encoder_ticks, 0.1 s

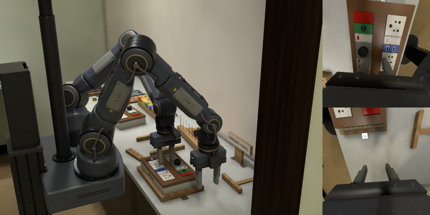R joints 24 19 -3 111 -25 43 -100, 376 -390 870, 0 0 -100, 100 1 0, 54. L joints -33 60 23 96 -44 52 -7, 336 -134 836, 0 0 -100, -100 0 0, 35. Torso joints 486. Base. Camera -196 -1366 1576, 36 86 -36, 92 -40 -2
2320,2269,2012,3307,1765,2540,910,54,1670,2727,2305,3145,1553,2638,1969,35,486,0,0,2048

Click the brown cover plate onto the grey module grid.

2320,2269,2012,3307,1765,2541,910,54,1666,2724,2307,3140,1555,2643,1970,0,486,0,0,2048
